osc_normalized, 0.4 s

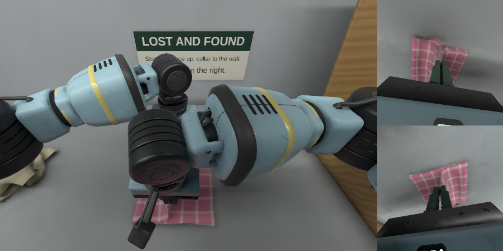R 402 39 110, 20 1 -98, 3 100 1, 7. L 562 36 110, 0 -1 -100, -4 -100 1, 3. Base. Head 0 40. Camera 216 0 470, 77 0 -64, 0 -100 0

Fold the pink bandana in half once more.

[-0.008, -0.191, -0.201, 0.000, 0.012, 0.014, 0.91, -0.007, -0.187, -0.199, -0.032, 0.005, 0.010, 1.00, 0.000, 0.000, 0.000, 0.000, 0.000]
